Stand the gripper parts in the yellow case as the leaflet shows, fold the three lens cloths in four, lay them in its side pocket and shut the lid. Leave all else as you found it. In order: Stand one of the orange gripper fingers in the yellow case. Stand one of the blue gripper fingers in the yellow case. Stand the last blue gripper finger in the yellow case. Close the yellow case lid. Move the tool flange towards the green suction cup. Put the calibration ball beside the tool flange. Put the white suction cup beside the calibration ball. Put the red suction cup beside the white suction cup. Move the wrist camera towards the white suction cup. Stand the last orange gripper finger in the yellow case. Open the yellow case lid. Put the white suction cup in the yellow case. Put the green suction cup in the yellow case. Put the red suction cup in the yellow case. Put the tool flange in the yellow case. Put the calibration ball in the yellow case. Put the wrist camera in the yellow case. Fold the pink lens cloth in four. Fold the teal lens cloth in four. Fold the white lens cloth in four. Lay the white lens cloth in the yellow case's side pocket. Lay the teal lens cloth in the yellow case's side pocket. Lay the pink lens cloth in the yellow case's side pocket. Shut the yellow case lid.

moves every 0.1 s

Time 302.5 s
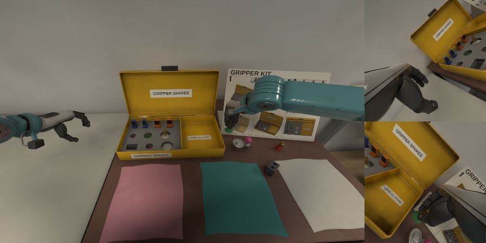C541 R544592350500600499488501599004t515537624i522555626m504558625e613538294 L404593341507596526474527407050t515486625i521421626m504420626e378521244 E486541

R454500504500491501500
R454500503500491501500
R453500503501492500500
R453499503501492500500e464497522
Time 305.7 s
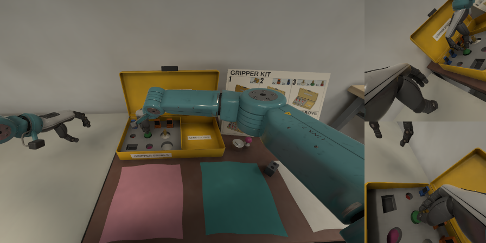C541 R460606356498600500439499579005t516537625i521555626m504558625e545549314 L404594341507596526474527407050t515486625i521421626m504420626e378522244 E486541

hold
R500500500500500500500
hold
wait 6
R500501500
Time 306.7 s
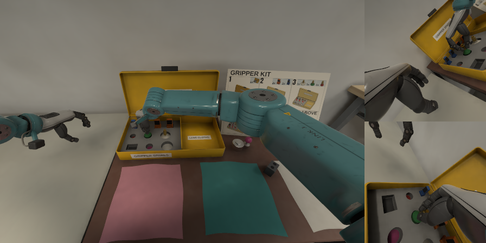C541 R460606356498600499439499579005t516537625i521555626m504558625e545549314 L404594341507596526474527407050t515486625i521421626m504420626e378522244 E486541

R500503500e499498501
R500504500
R500504500
R500504500
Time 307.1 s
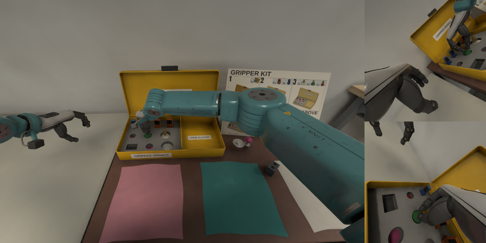C541 R460608356498600499439499579005t516537625i521555626m504558625e545549314 L404593341507596526474527407050t515486625i521421626m504420626e378521244 E486541

R500504500
R500504500
R500504500
R500504500
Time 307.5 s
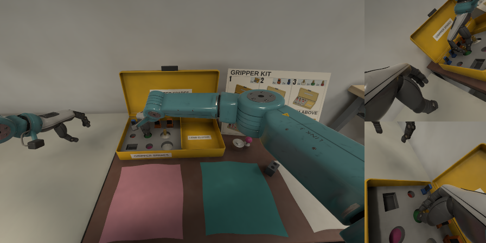C541 R460609356498600499439499579005t516537625i521555626m504558625e545550314 L404593341507596526474527407050t515486625i521421626m504420626e378521244 E486541

R500504500
R500504500
R500503500t499506498
R500502500
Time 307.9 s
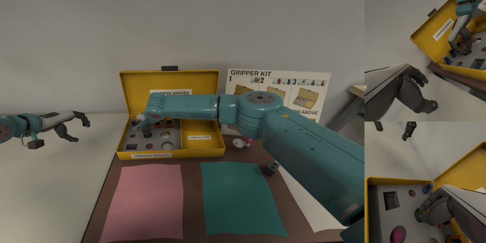C541 R460611356498600499439499579005t515537625i521555626m504558625e545551314 L404593341507596526474527407050t515486625i521421626m504420626e378521244 E486541

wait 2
R500501500t500504499i500497499m500499500
Rt500501500i500499500m500499500
Rt500499500i500501500m500501500
Rt500498500i500502500m500502500
Rt500498500i500502500m500503500
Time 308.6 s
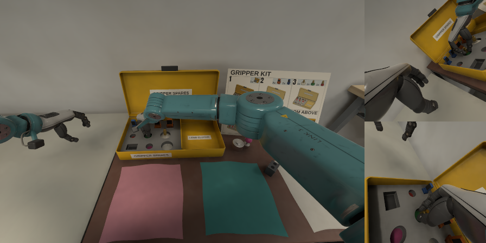C541 R460611356498600499439499579008t515535625i522557626m504560625e545551314 L404593341507596526474527407050t515486625i521421626m504420626e378521244 E486541

Rt500497500i500503500m500503500
Rt500493500i500510500m500508500
Rt500493500
Rm500504501
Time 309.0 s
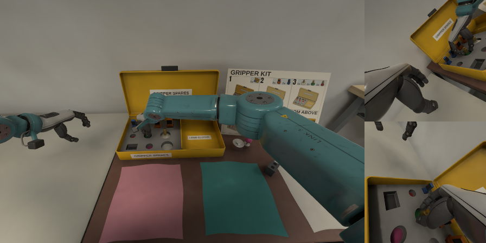C541 R460611356498600499439499579022t515529625i522565626m504567625e545551314 L404593341507596526474527407050t515486625i521421626m504420626e378521244 E486541

hold
Rm500499500
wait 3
R500488500
R502475500
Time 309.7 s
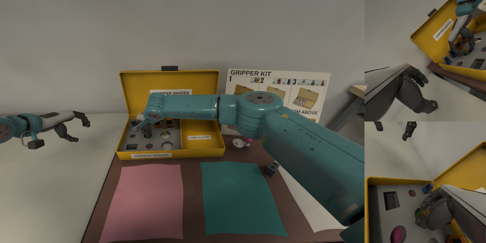C541 R460609356498600499439499579025t515527625i522567626m504567625e545550314 L404593341507596526474527407050t515486625i521421626m504420626e378521244 E486541

R510466499500501500500
R520465497500503500500e523478505
R532471496500505500500
R541480495499506500500
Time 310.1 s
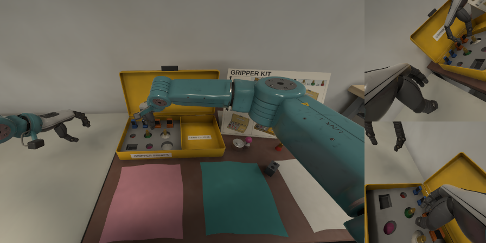C541 R468596355498600500442499582025t515527625i522567626m504567625e554542316 L404593341507596526474527407050t515486625i521421626m504420626e378521244 E486541

R547488495499507500500
R548493495499508499500
R548497495500509499500e542494494
R549499496500509499500e541494492
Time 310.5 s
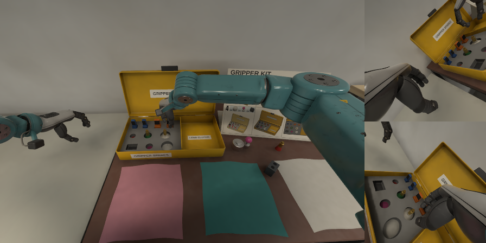C541 R488592353498600500452499588025t515527625i522567626m504567625e573540315 L404593341507596526474527407050t515486625i521421626m504420626e378521244 E486541

R549500496499509499500e541497489
R549501496499509499500t500498500i499501500m500502500e539499487
R548500496499509500500t500495500i499505500m500505500
R548501496499509500500t500495500m500505500
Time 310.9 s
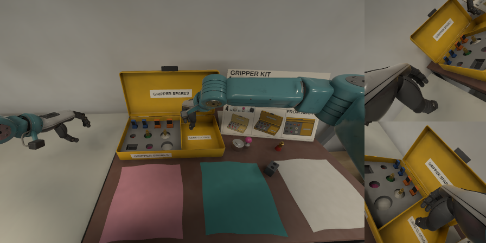C541 R509592352498600500464499593029t515525625i521569626m504569625e590539309 L404594341507596526474527407050t515486625i521421626m504420626e378522244 E486541

R548501496499509499500
R549500495500509499500
R548500495500508499500
R548500496500508499500e532497475
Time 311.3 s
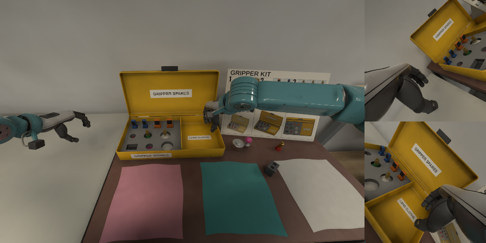C541 R530592350498600500476499597036t515521625i521572626m504572625e606540300 L404594341507596526474527407050t515486625i521421626m504420626e378522244 E486541

R548500496499509499500
R548500496499509500500
R549500496500509500500
R549500495500509499500
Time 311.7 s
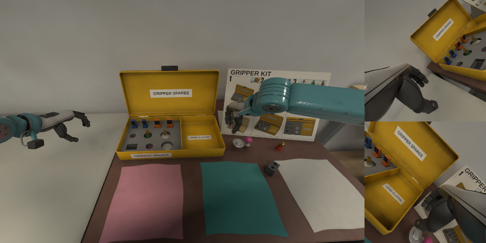C541 R551592348498600500489500599036t515521625i521572626m504572625e619539287 L404593341507596526474527407050t515486625i521421626m504420626e378521244 E486541

R548500496500509499500
R548500496500509499500
R548500496500509500500
R548500496499509500500
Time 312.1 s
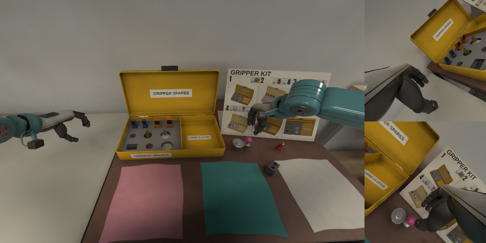C541 R571592346499600501503499600036t515521625i521572626m504572625e627540273 L404593341507596526474527407050t515486625i521421626m504420626e378521244 E486541

R549502496499509499500
R548504496500508499500
R547509496500507500500
R545514496500507500500
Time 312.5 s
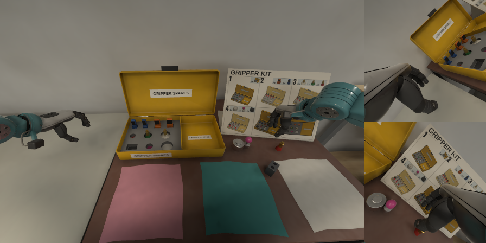C541 R592594345499600500515500599036t515521625i521572626m504572625e632540261 L404593341507596526474527407050t515486625i521421626m504420626e378521244 E486541

R539518497500506499500
R531520498500505499500
R518520499
R506519500
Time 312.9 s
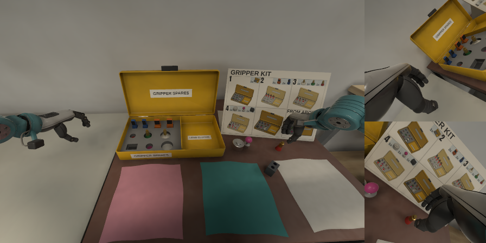C541 R605602344500600500521500598036t515521625i521572626m504572625e633540256 L404593341507596526474527407050t515486625i521421626m504420626e378521244 E486541

R500511500
R500504500
hold
hold
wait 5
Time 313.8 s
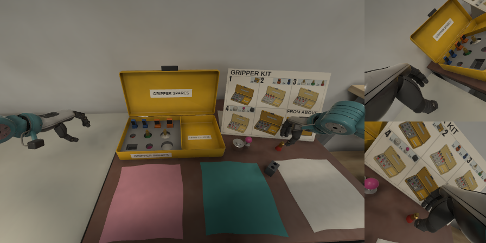C541 R605605344500600500521500598036t515521625i521572626m504572625e633540256 L404593341507596526474527407050t515486625i521421626m504420626e378521244 E486541

R499508499502500506500
R498516498503500510500e501504492 Le499500500
R499521498502500508500
R498520499
